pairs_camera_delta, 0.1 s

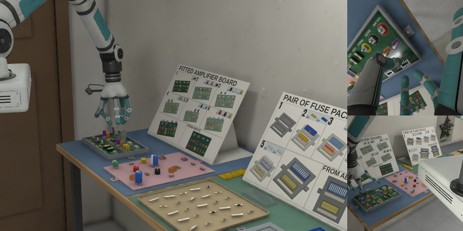R -216 20 2078, 6 99 15, 89 -12 45, 33, tips 0 -24 146, 112 -37 129, 15 20 146, -14 19 146, -113 -37 129. Base. Camera 650, 0 -96 -27

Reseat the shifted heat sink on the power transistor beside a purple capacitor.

position x=-2 y=-1 z=+2 rotation rx=+0.0 ry=+0.3 rz=-0.2 grip=-1 thumb thumb_x=+0 thumb_y=-1 thumb_z=+1 index index_x=+1 index_y=+0 index_z=+0 middle middle_x=-1 middle_y=-1 middle_z=+1 ring ring_x=+0 ring_y=+0 ring_z=+1 little little_x=+0 little_y=+0 little_z=-1 | base forward=+0 left=+0 turn_left=+0.0
